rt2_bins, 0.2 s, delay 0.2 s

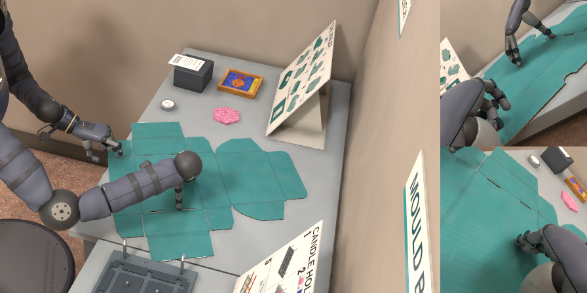R 578 -169 775, 4 4 -100, 14 99 4, 96, tips 15 -13 123, 21 106 124, 4 105 126, -13 107 122, -28 104 102. L 387 -17 767, 41 -13 -90, -86 28 -43, 35, tips 16 -13 111, 15 -82 112, 6 -44 74, -10 -41 66, -22 -39 59. Base. Camera 376 -1282 1838, 20 76 -62, 98 -18 11

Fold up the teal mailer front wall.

0 128 128 128 128 128 128 0 128 128 128 128 128 128 128 128 128 128 128 128 128 128 128 140 128 131 128 130 128 161 128 128 128 128 128 128 128 128 128 128 128 128 128 128 128 128 128 128
